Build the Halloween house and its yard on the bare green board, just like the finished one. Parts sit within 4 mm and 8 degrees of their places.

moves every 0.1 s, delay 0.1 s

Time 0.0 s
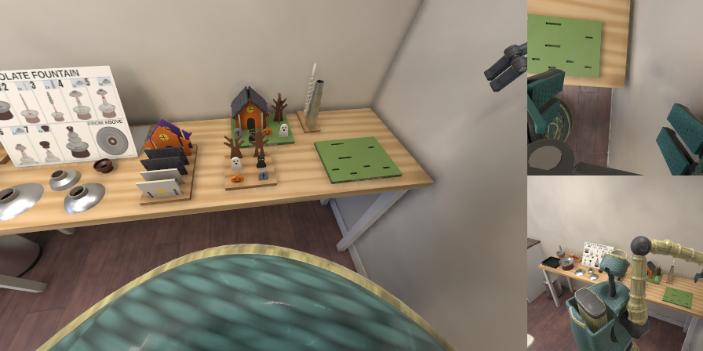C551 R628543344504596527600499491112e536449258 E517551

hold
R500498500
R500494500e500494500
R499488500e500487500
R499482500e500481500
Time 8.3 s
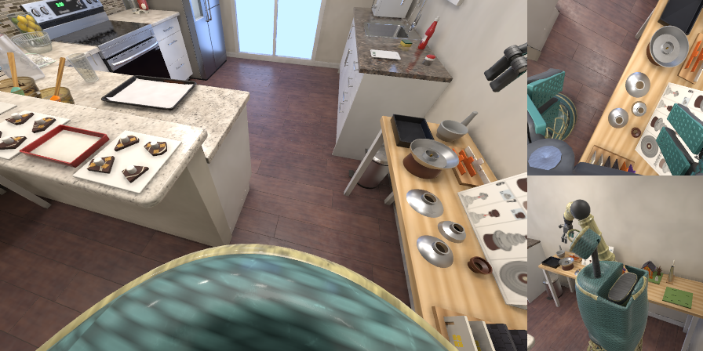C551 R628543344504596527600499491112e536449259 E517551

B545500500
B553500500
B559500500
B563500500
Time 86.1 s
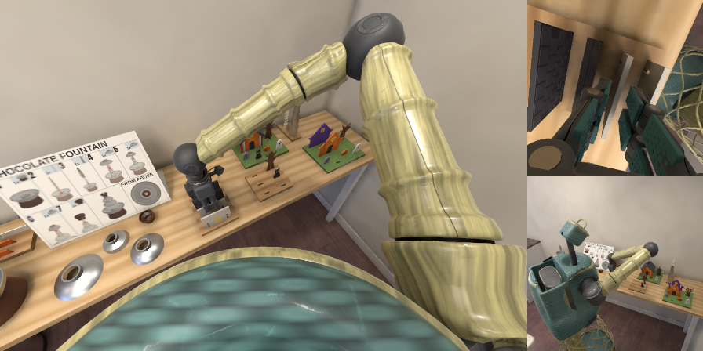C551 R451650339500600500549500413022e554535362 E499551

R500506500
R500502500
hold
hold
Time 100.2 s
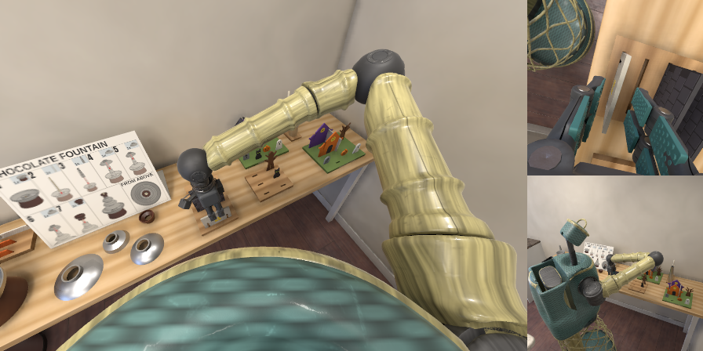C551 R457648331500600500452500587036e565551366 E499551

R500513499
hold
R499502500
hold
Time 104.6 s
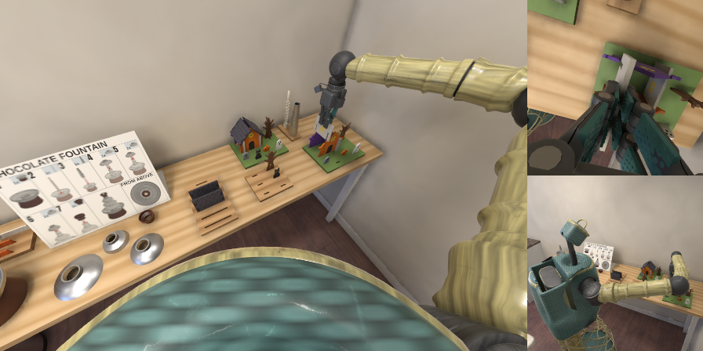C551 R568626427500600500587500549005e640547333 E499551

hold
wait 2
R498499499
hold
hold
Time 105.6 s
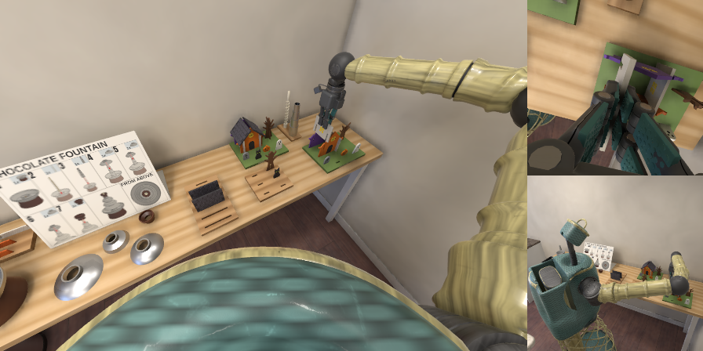C551 R567627426500600499587500549005e639547333 E499551

R499520500
R499519500
R500515500
R500511500e500508502
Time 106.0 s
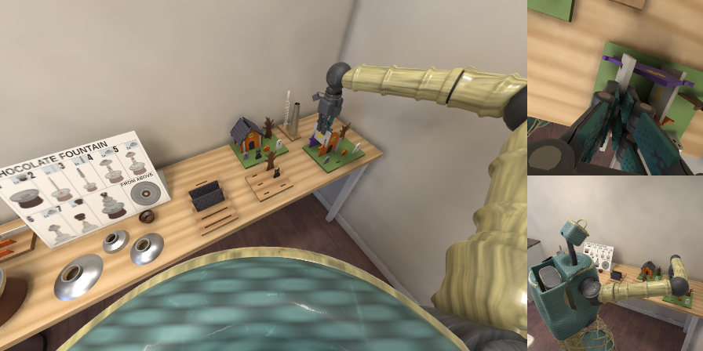C551 R567635426500600499587500549005e639550334 E499551

R499509500e500508502
R499508500
R499507500
R499507499
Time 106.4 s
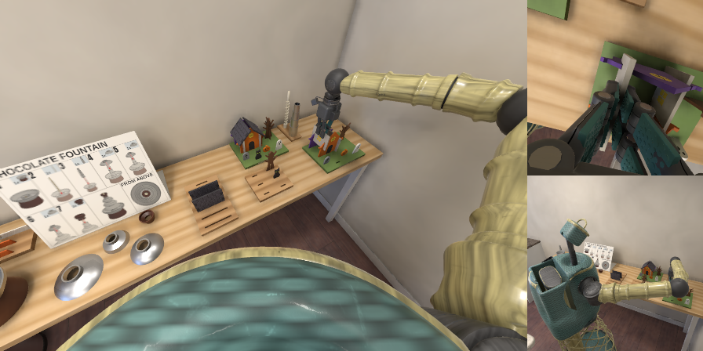C551 R567640427500600499587500549005e639553335 E499551

R500507499
hold
hold
R499499500
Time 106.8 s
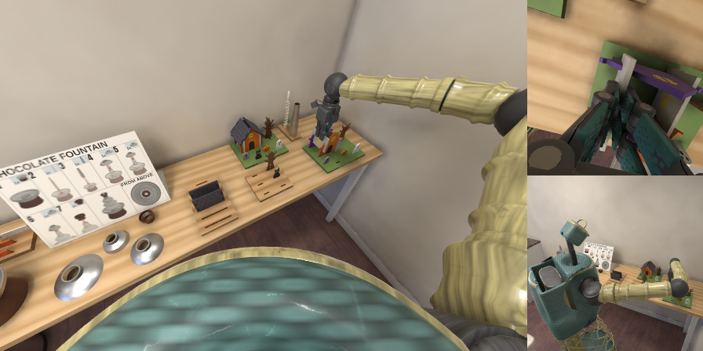C551 R567642426500600499587500549005e639554335 E499551

hold
R499501500
R499505499
R499510499
R499516500
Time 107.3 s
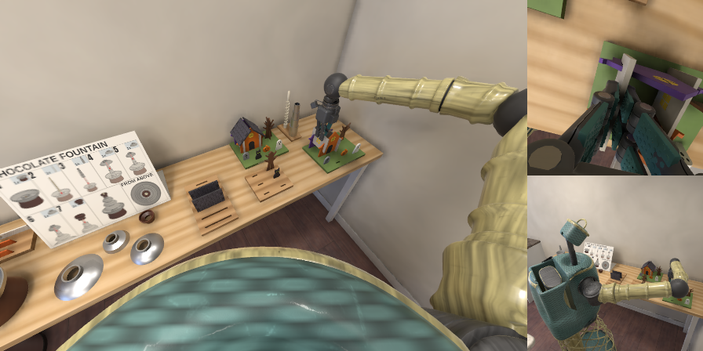C551 R567643426500600499587500549005e639555335 E499551

R499519500
R499516500
R500510499
R500504499
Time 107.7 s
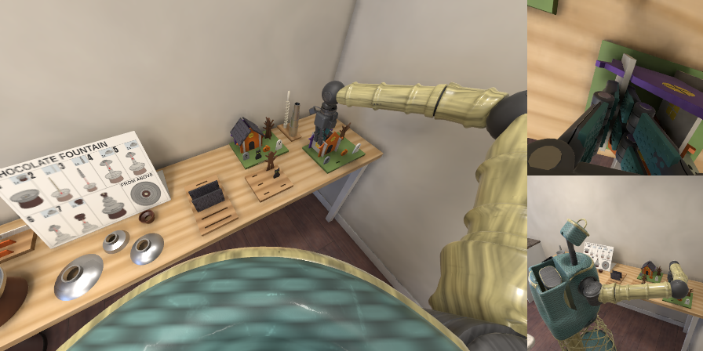C551 R567651426500600499587500549005e638558336 E499551

hold
hold
hold
R499501500500500500530
hold
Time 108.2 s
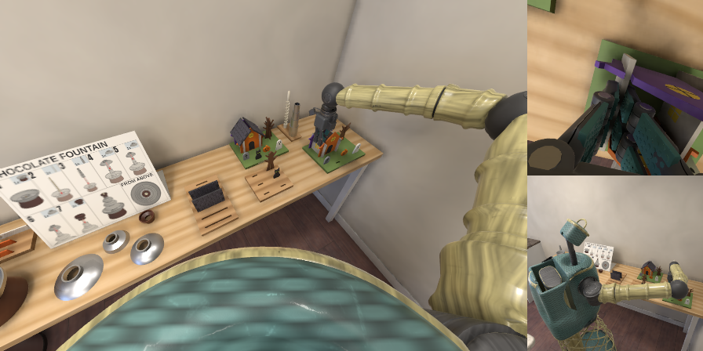C551 R567651426500600499587500549005e638558336 E499551

hold
hold
hold
hold
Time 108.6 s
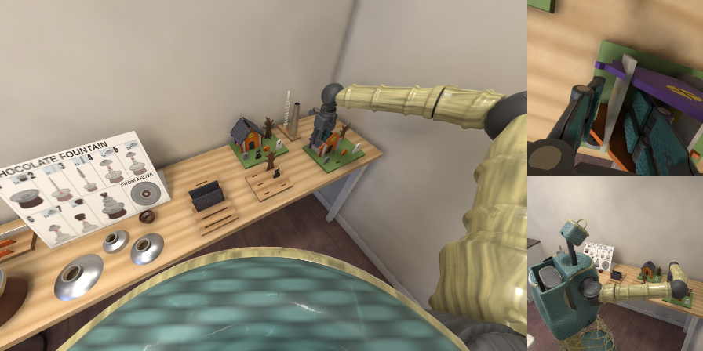C551 R567652426500600499587500549036e638558337 E499551

R500494500
R500486500
R499474499
R499462499
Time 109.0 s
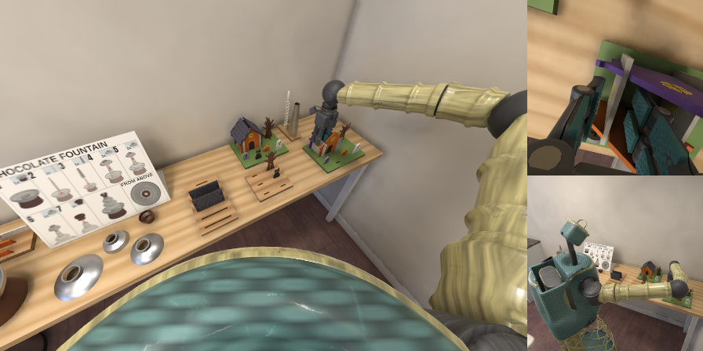C551 R567648426500600499587500549036e638557336 E499551

R495458497502503499500
R489464492506508498500e505484492
R484474489509512497500
R484483488510514497500
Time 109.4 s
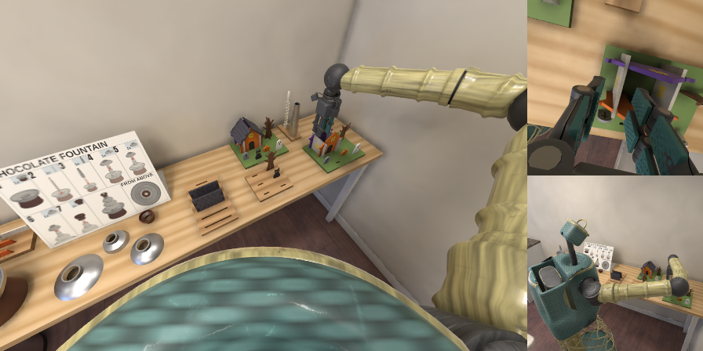C551 R564632424502600506591495541036e640549333 E499551

R484490487510515498500
R483492487510515498500
R483494487510515497500
R482495487510515497500
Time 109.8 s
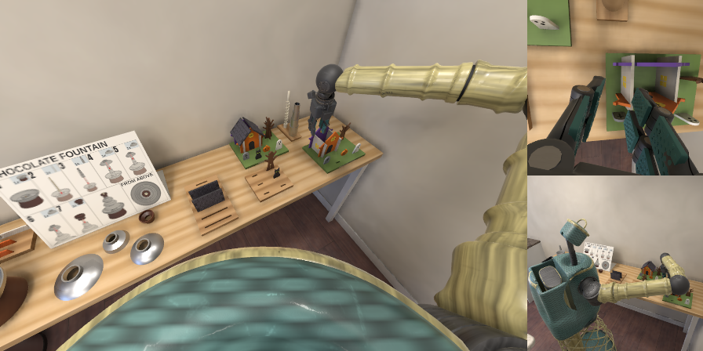C551 R557627419509598520597487519036e641544331 E499551

R482496486510515497500
R482496486510515497500
R483497486510514497500
R483498487510515497500
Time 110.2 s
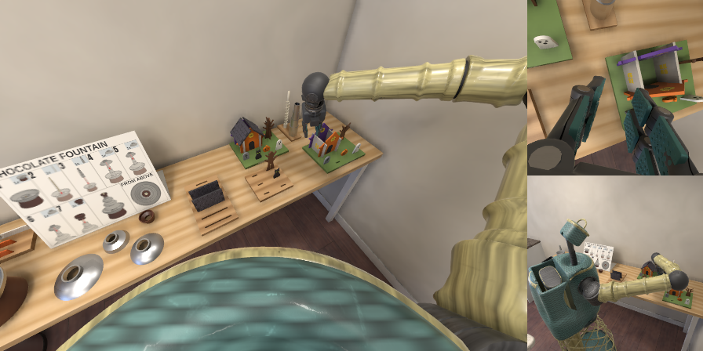C551 R550625413519593532598482494036e637539333 E499551

R482498487510515497500
R482499486510515497500e482496513
R482499485510515497500
R483499486510515497500
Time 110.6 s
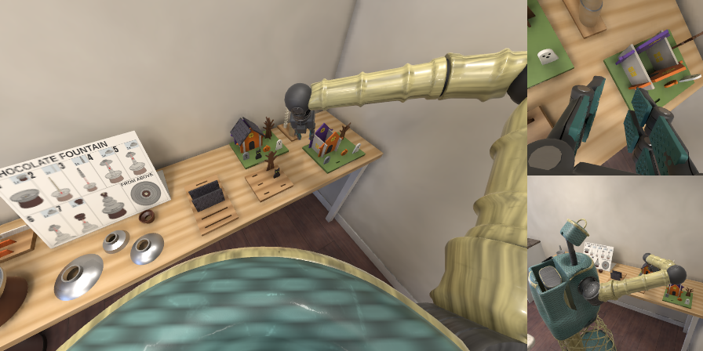C551 R543625407531586540593480469036e630536338 E499551

R483498486510515497500
R482499486510515497500
R482499486510514497500
R483499486510514497500
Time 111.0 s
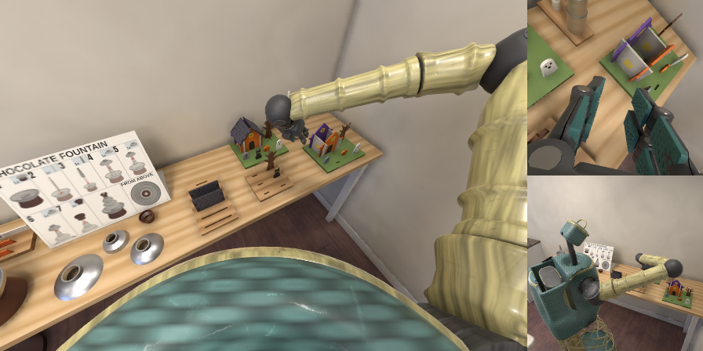C551 R535624401544578545583483447036e618534344 E499551

R483500486510515497500
R482500485510515497500
R482501485510515497500e457489514
R482501486510515497500e451480511
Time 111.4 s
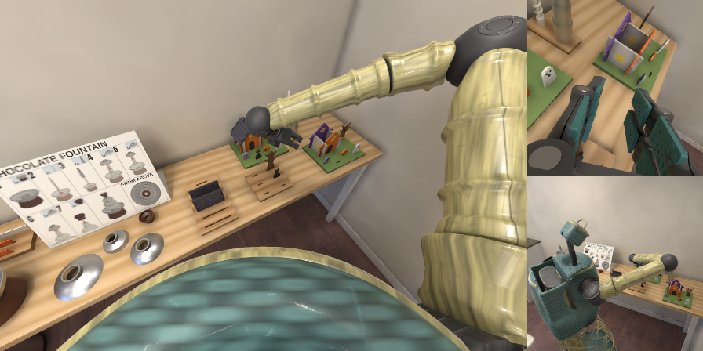C551 R527624395557569545569490428036e604533351 E499551

R481501485509515497500e446477509
R479504482509514497500e441475506
R482508485507511498500e445477503
R487511490e458482499
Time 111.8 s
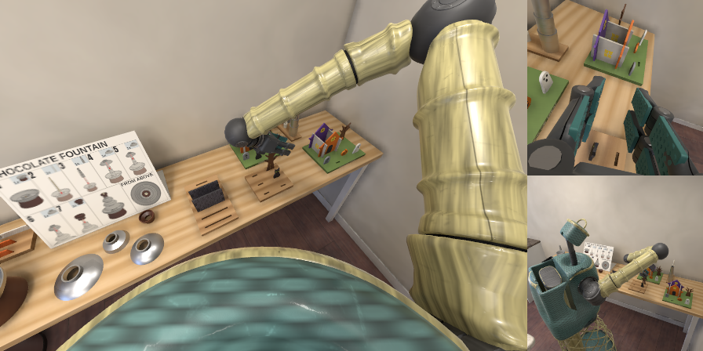C551 R519626388569560541552499414036e581523355 E499551

R494510495500502500500e475488498
hold
R500501500
hold
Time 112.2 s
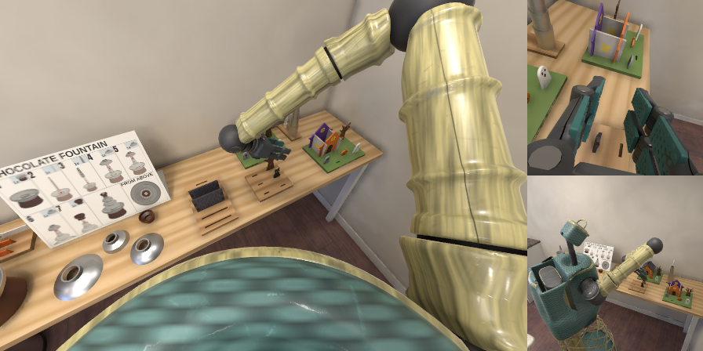C551 R517629386571559539549500413036e568518355 E499551

hold
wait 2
R501500500
hold
R500500500
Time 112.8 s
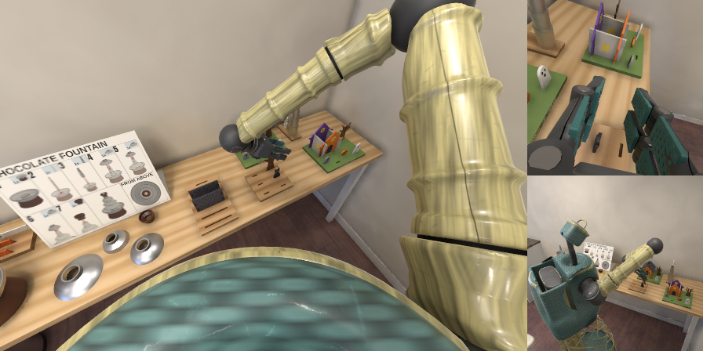C551 R517629386571559539549500413036e569518355 E499551

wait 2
R500508500
R500517500
R500525501501500500500
R499531501
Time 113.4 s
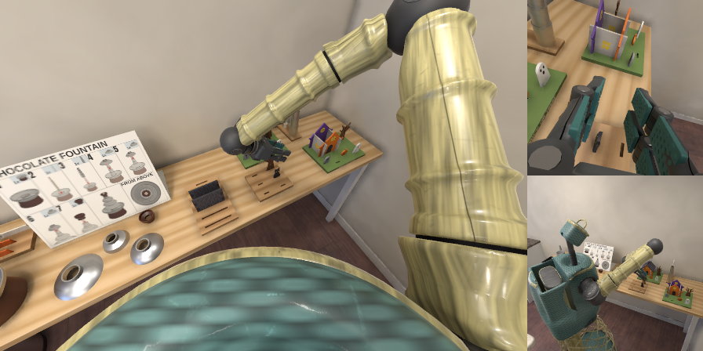C551 R517632386571559539549500413036e568521356 E499551

R499536500
R500538500
R500535499
R500529499
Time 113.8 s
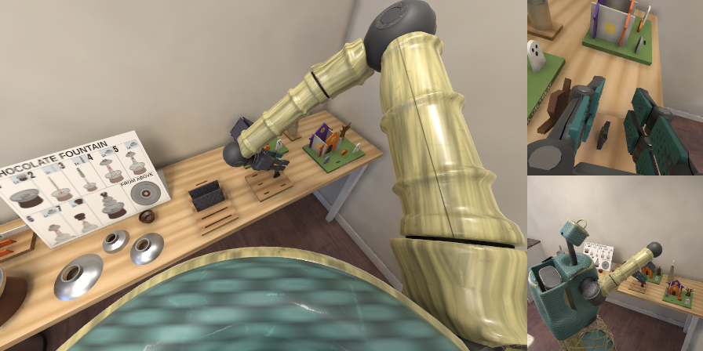C551 R517647387571558540549500413036e564531361 E499551

R499520499
R499513500
R500506500
hold
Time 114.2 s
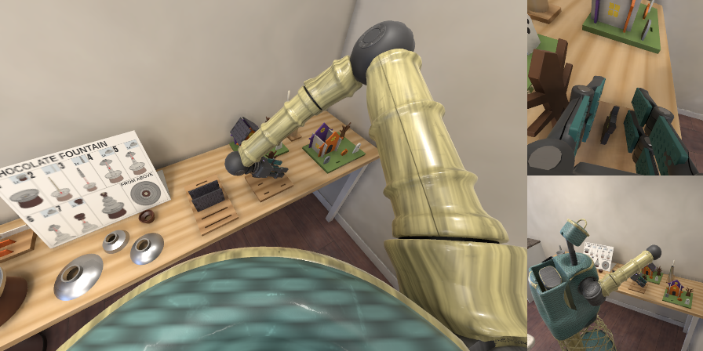C551 R517657387571558540549500413036e561538363 E499551

R500500500
hold
R500500500500500500464
hold
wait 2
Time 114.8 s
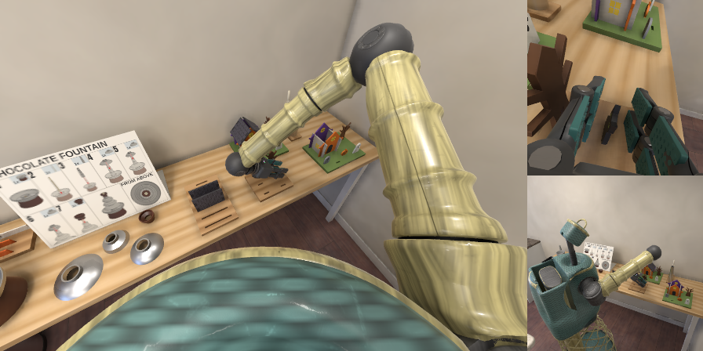C551 R517658387570559540549501413036e561538363 E499551

hold
hold
hold
hold
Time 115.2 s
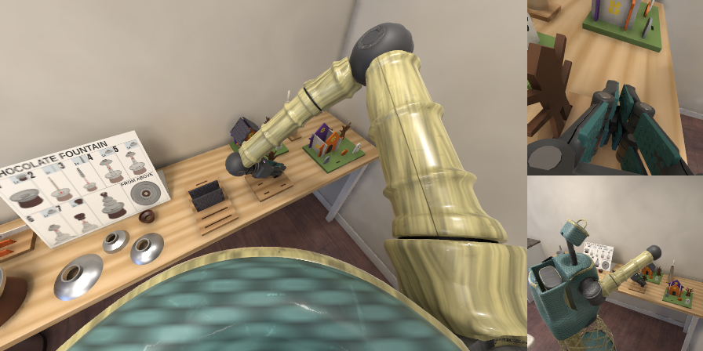C551 R517658387571559540549501413005e561538363 E499551

R499498500
R499491500
R501481500
R509471502
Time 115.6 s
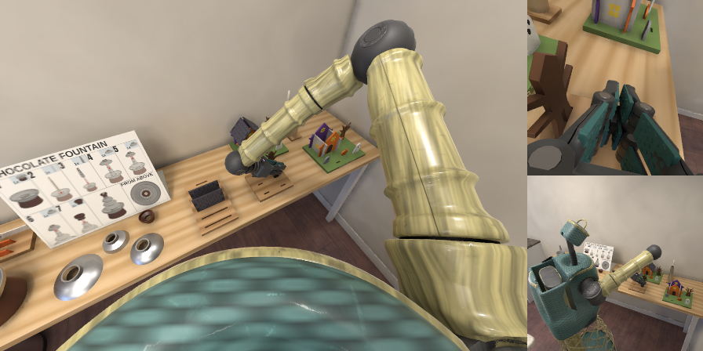C551 R517655386571559540549500413005e561537363 E499551

R519466505
R532472510
R542480513
R548487515
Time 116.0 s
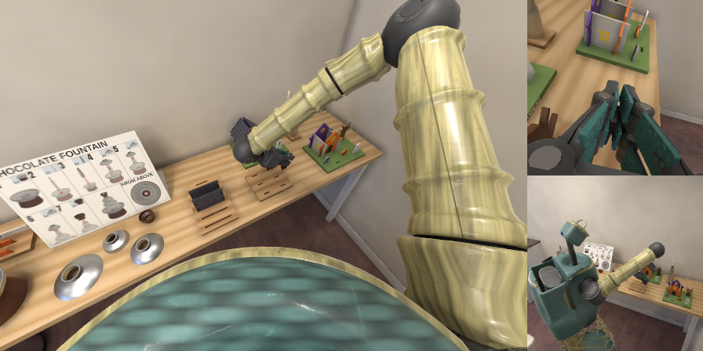C551 R528643390570559540549501413005e571526358 E499551

R550492515
R550497514
R549498515
R549499515
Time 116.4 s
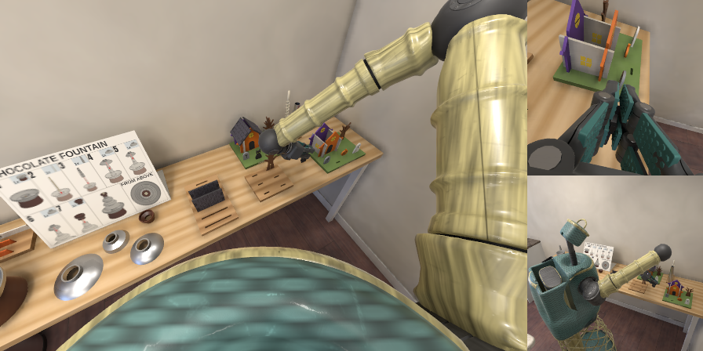C551 R549640396570559540549500413005e589521352 E499551

R550499515
R550500515
R549502515
R549505515
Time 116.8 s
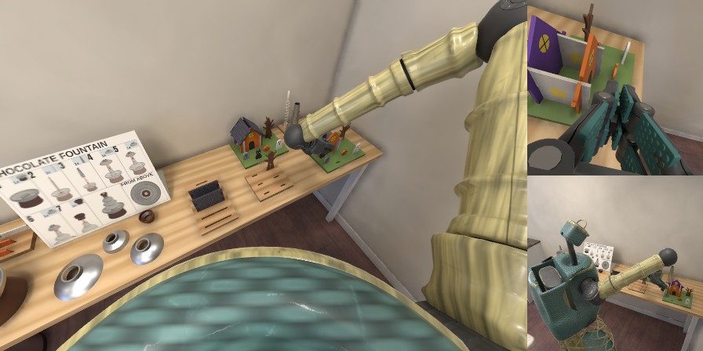C551 R571640403571559540549500413005e605520346 E499551

R547509514
R540516512
R531522509
R517523505
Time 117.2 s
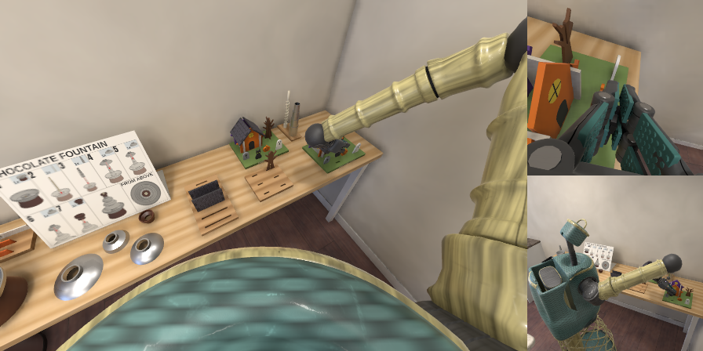C551 R590646409571559539549500413005e617523340 E499551

R505518502
R499510499
hold
hold
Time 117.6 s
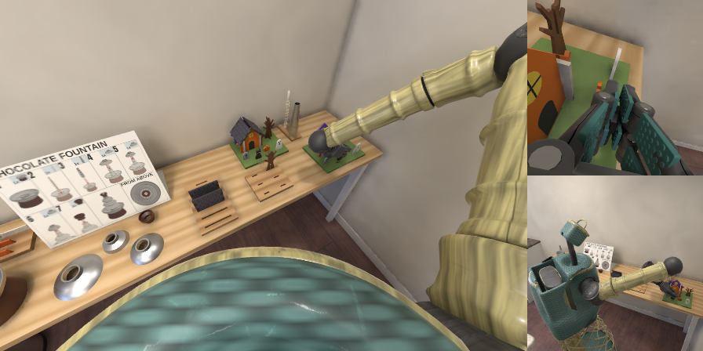C551 R593652409571559540549500413005e619528342 E499551

hold
R499504500
R499508500499500499500
R499509500
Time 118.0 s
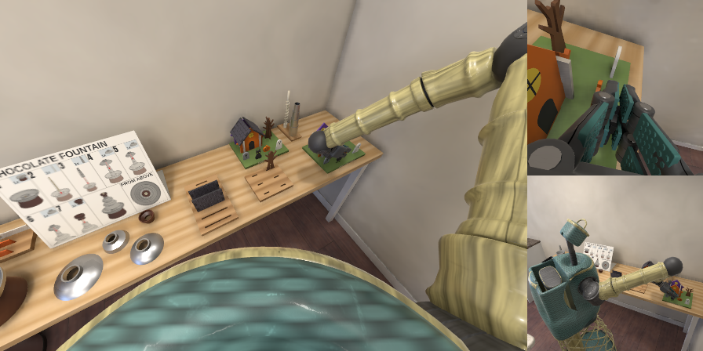C551 R593653409571559540549500413005e619528342 E499551

R500508500500500500500
R500507500
R500507499
R499505500
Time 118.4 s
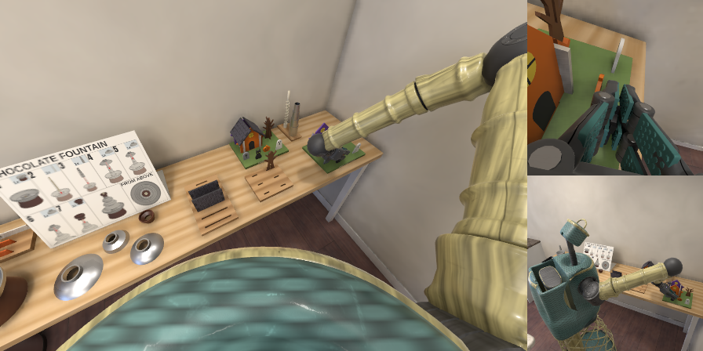C551 R593657409571559539549500413005e617531344 E499551

R499503500
hold
hold
R500500500500500500530
hold
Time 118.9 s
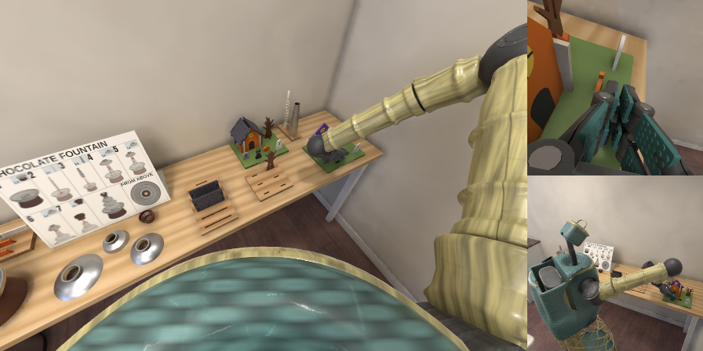C551 R593658409571558539549500413005e617532345 E499551

hold
hold
hold
hold
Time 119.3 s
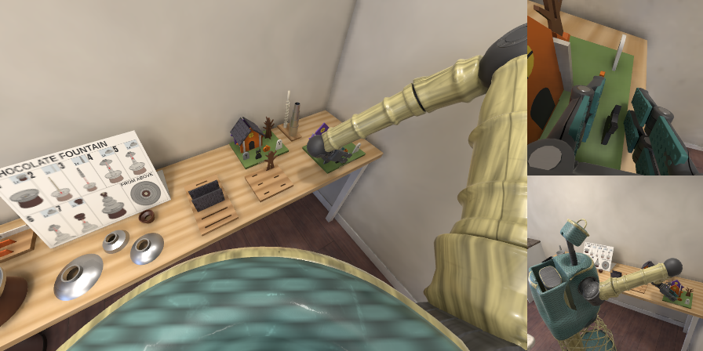C551 R593658409571558539549499413036e617532344 E499551

R499495500
R499486499
R497473499
R492461499
